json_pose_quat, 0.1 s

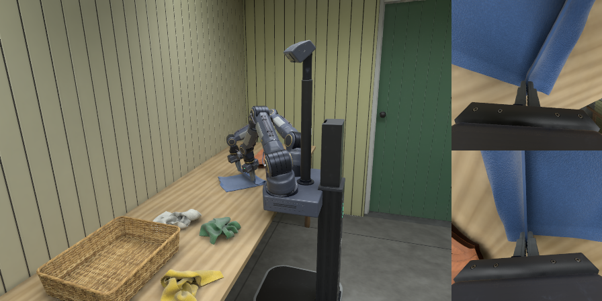R 498 -370 852, -16 -17 -97, 66 72 -23, 3. L 346 -229 851, -9 -21 -97, -39 -89 23, 3. Base. Camera -322 1624 1612, 40 -87 -28, -91 -40 -5
{"right": {"position": [0.498, -0.370, 0.852], "rotation": [0.043, -0.360, -0.926, 0.108], "gripper": 0.003}, "left": {"position": [0.346, -0.229, 0.851], "rotation": [0.115, 0.972, -0.202, -0.022], "gripper": 0.003}, "base": [0.000, 0.000, 0.000]}

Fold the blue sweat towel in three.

{"right": {"position": [0.500, -0.368, 0.845], "rotation": [0.047, -0.359, -0.924, 0.120], "gripper": 0.001}, "left": {"position": [0.348, -0.226, 0.845], "rotation": [0.127, 0.971, -0.202, -0.026], "gripper": 0.000}}
